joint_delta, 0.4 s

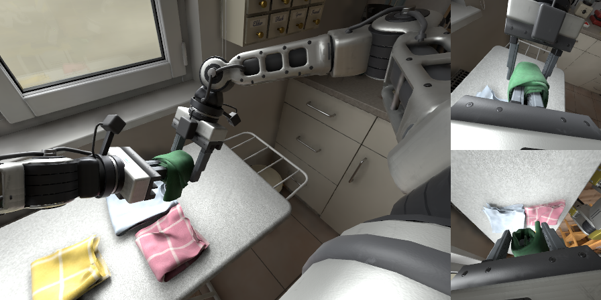R joints 99 58 -111 104 -59 59 -67, 418 -173 999, -7 52 -85, -99 -16 -2, 63. L joints 101 12 -123 100 36 0 63, 417 -148 1016, 11 -84 -53, -99 -15 3, 8. Torso joints 475. Base. Head -37 43. Camera 106 -50 1353, 58 -44 -68, -60 -80 0

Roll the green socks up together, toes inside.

R501499498505492495506512 L500500500500500500500501 B500500500
